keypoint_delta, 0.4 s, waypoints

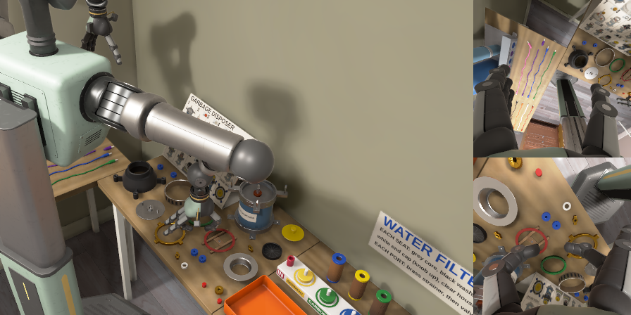R -44 1067 1012, 0 100 1, -100 0 -6, 36, tips 0 -28 129, 23 103 129, 0 26 131, -23 102 129. L -437 728 1539, 0 100 -1, 86 0 -50, 126, tips 0 76 145, 23 -74 147, 0 -74 147, -23 -74 147. Base. Camera 1201, 4 60 80, 100 -7 0

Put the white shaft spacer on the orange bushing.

R458568462500501491500501510t500500500i500500500m500500500r500500500 L500500500 B500500500
